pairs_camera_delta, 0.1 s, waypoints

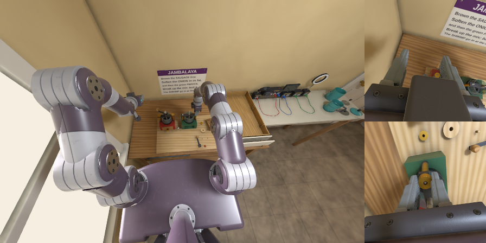R 113 -72 982, 0 53 85, 9 85 -53, 24. L -273 -142 725, -13 -39 91, 99 -13 8, 60. Base. Camera 1840, 0 -52 -85

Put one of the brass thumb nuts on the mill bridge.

R: position x=-1 y=+0 z=+1 rotation rx=+0.0 ry=+14.7 rz=+23.8 grip=-14 | L: position x=-1 y=+0 z=+1 rotation rx=+0.0 ry=+0.1 rz=+0.3 | base forward=+0 left=+1 turn_left=+0.0
